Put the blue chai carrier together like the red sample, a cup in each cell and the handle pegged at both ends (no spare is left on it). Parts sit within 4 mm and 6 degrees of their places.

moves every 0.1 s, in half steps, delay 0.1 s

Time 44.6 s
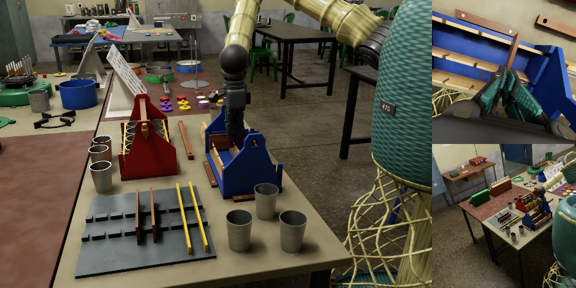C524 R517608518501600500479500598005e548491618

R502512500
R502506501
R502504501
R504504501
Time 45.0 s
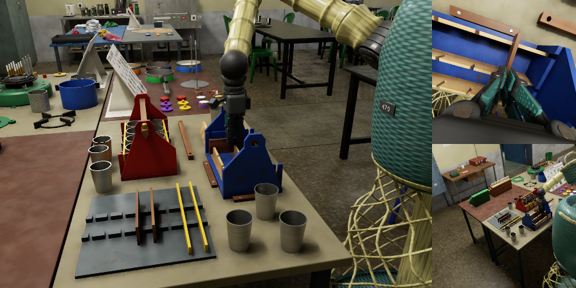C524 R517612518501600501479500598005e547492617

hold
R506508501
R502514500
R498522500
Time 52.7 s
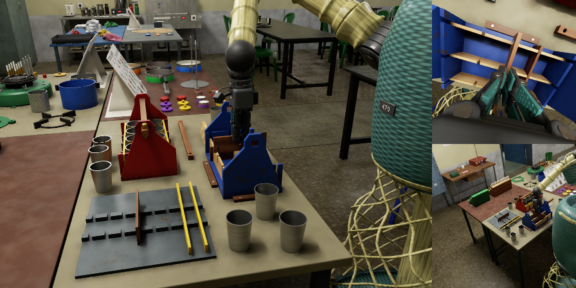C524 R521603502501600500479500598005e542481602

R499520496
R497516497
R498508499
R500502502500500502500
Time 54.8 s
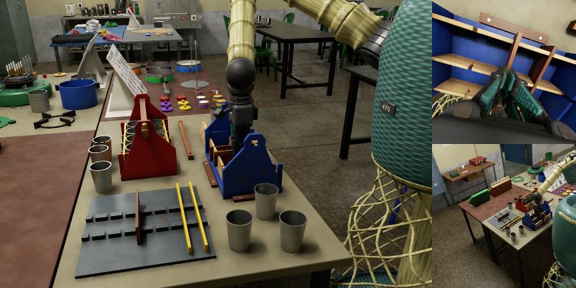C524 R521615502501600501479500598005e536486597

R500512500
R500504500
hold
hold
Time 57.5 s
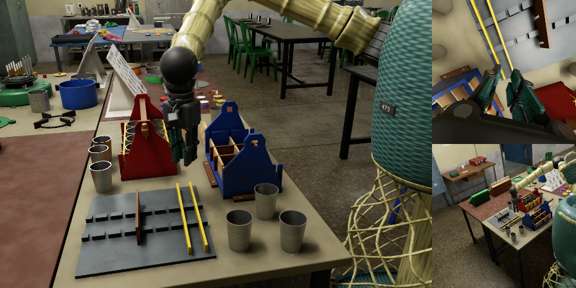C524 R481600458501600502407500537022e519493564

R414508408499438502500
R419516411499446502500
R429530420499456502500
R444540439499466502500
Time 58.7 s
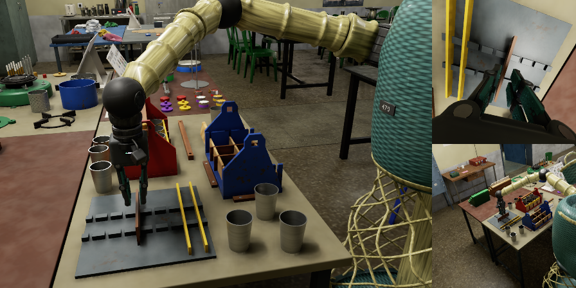C524 R456611431500600501402500479022e508515533

R502536500
R500542500
R500534500
R502518500
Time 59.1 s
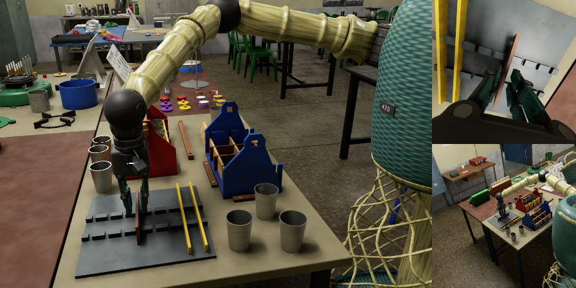C524 R456618431500600501402500479022e508519532

hold
R500498500
hold
R500500500500500500478
hold
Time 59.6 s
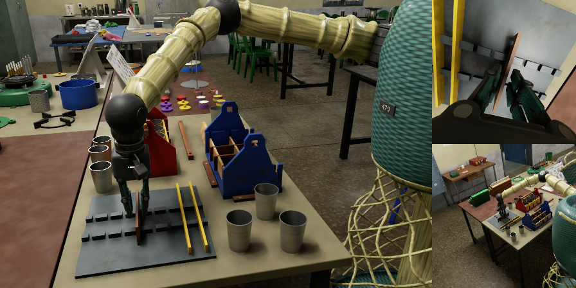C524 R456619431500600501402500479022e508520532

hold
hold
R500496500
R502478500
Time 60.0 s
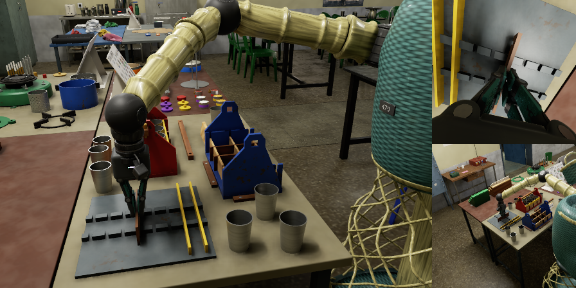C524 R456619431500600501402500479005e507520532

R504456501500502500500
R517432512500512500500
R536422528500524498500
R561434549500538498500
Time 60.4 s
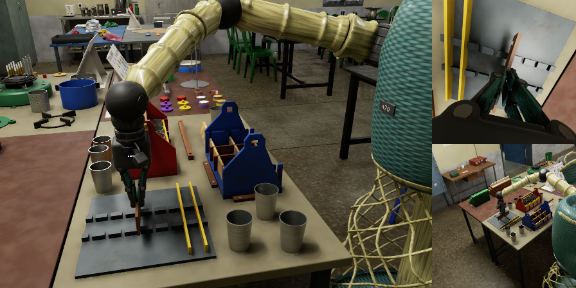C524 R458610432499600501401499483005e509514535

R582458567501550498500
R594478576501560498500
R596490575500568498500
R597496577500574498500
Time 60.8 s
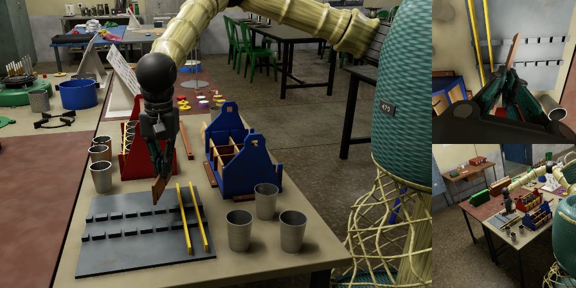C524 R475600446499600501402499519005e514500551

R597498577501576496500
R599500577501576496500
R599500577501574496500
R599500577501568498500
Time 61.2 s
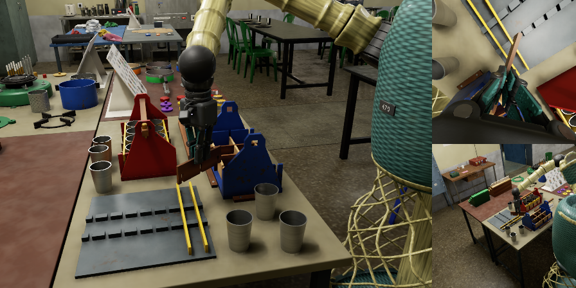C524 R496600462500600500427500569005e522487567

R596500575501562498500
R591502571500552498500
R579504563501540498500
R553512543501526498500
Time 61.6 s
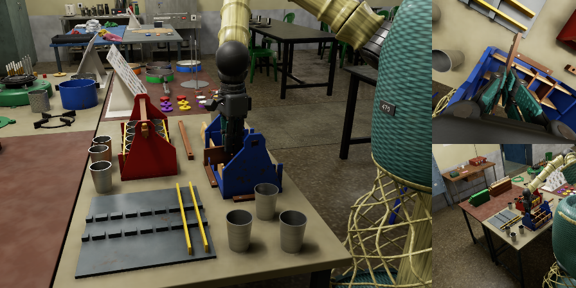C524 R517600479500600499466501594005e533477580

R527520520501514498500
R512516507501506498500
hold
hold
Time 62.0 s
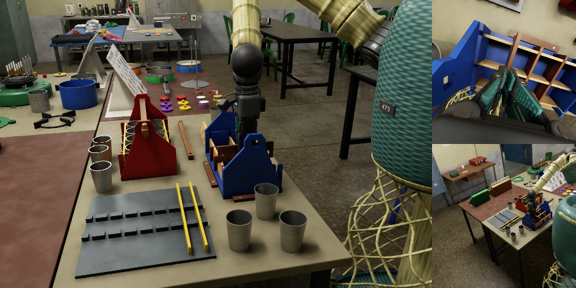C524 R524603485501600500479500598005e535476583

hold
R499510496
R497520495502500501500
R497518497
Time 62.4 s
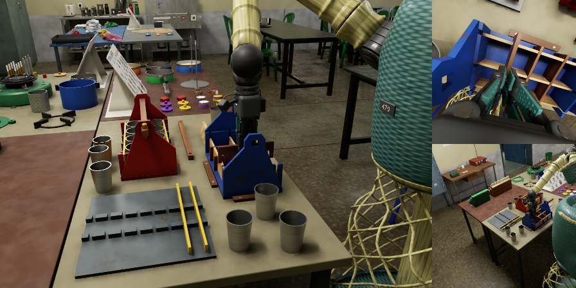C524 R525603485501600500479500598005e535476583

R500508498
R500502502
R499504504
R499504504
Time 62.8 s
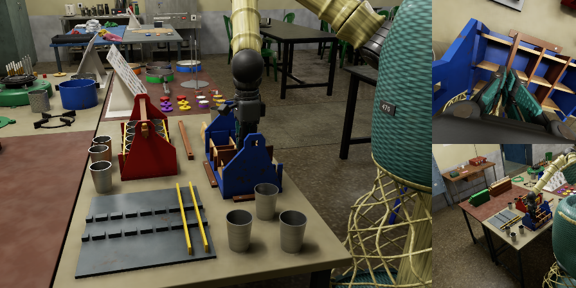C524 R524606485500600501479499598005e533476580

R499502504
R500510502
R502520500
R501526498
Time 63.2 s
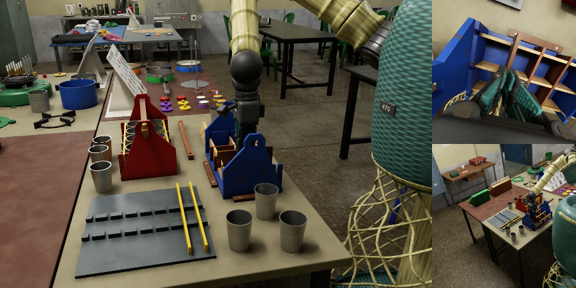C524 R524607485501600500479500598005e533477581

R500522498
R502514500
R502506500
R502502500
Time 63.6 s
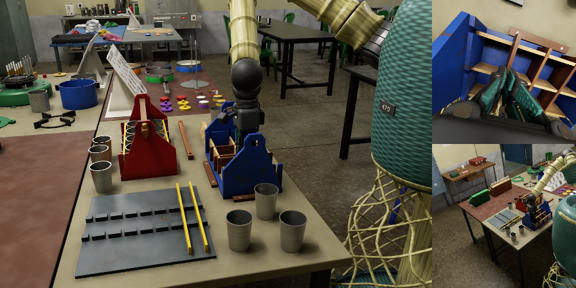C524 R524612485501600501479499598005e531479578

R504504501
hold
R502504500
R500512500
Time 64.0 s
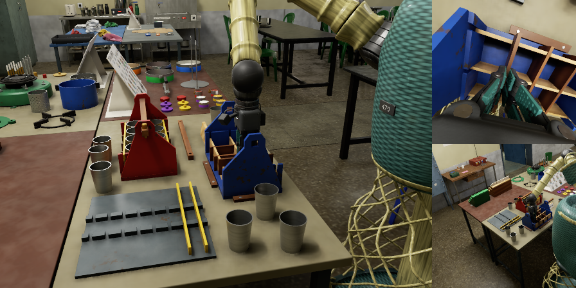C524 R525613485501600501479499598005e531479578

R498522499
R498526499
R500522500
R500512500
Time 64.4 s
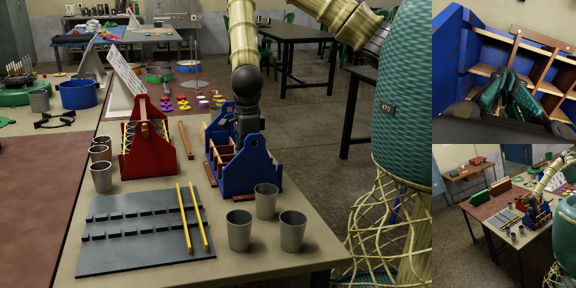C524 R525617485501600501479499598005e529481576

hold
hold
R502502500500502500516
hold
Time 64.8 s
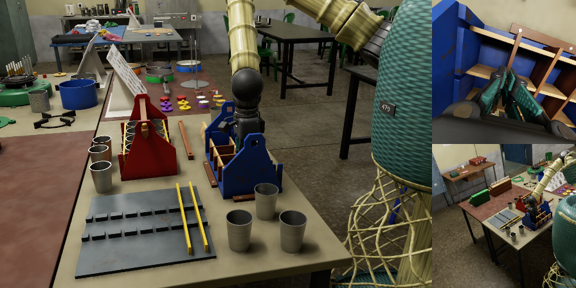C524 R525618485501600501479499598005e528482576

R500500500
hold
R500488500
R500466500
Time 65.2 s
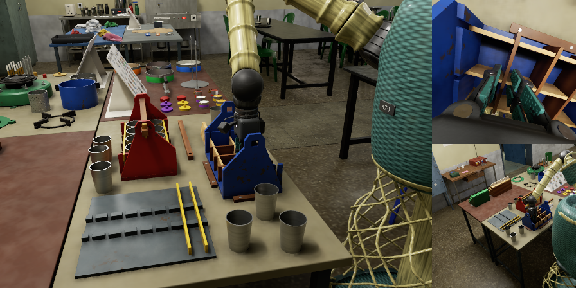C524 R525618485501600501480499598022e528482576

R500436500500496500500
R502408500500488500500
R501388498500476500500
R499378494500464500500
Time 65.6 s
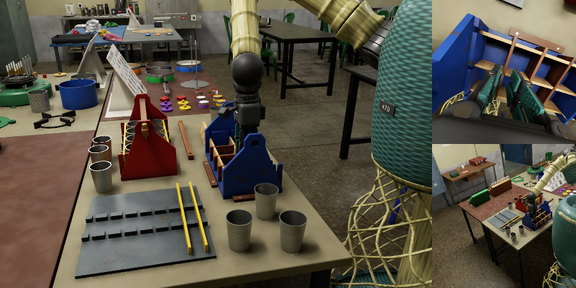C524 R525605485501600501476500597022e534476581

R484384477500454500500
R465404449502448500500
R446436422501442498500
R433472403501436498500
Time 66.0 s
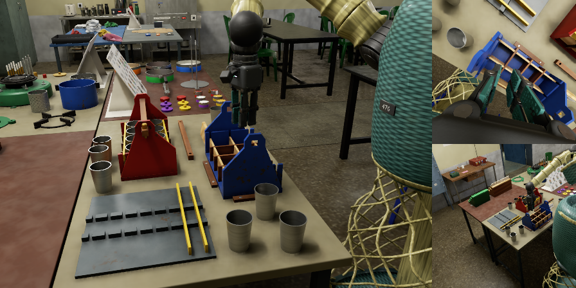C524 R521580480500600501446499584022e540470586

R425498395500434500500
R425512393498432500500
R430532400498432500500
R437562410500434502500
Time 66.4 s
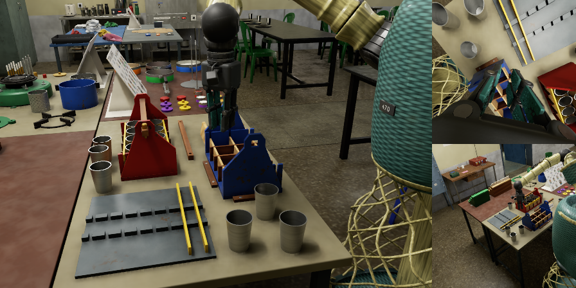C524 R505577458501600501412500548022e528477568

R447590426499438502500
R462610445499444502500
R475616465499452502500
R487614479499460502500
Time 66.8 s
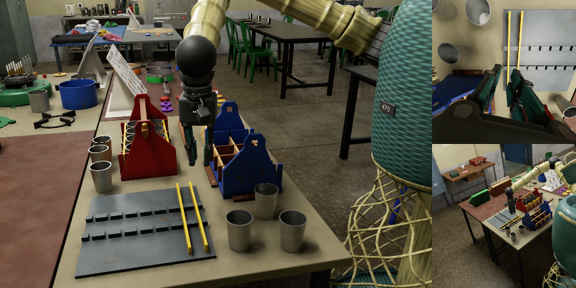C524 R494595442501600502400501503022e517493551

R495598489499472502500
R499572496498482500500
R500542498498490500500
hold
